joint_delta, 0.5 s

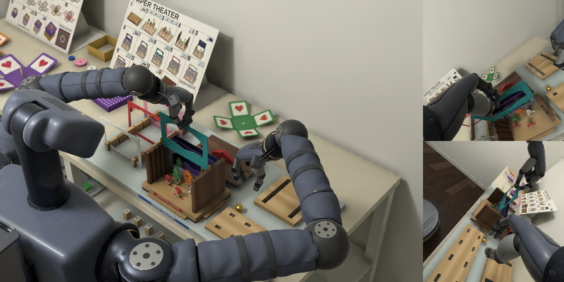R joints 96 51 -91 95 118 -65 -43, 528 -160 993, 0 0 -100, 13 99 0, 28, tips 15 25 125, 24 68 126, 6 68 125, -10 40 66, -22 39 59. L joints 89 32 -70 109 58 -90 63, 556 67 1063, 8 -3 -100, -98 15 -9, 0, tips 15 -41 124, 24 -53 125, 7 -53 125, -10 -43 56, -22 -42 51. Torso joints 645. Base. Camera -488 -757 2066, 64 45 -62, 57 -82 -1

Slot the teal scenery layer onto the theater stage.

Rt500501500i500500500m500500500r500500500l500500500 L500492493496495495500500t501487495i499506497m499508496r500501500l500500500 B500500500
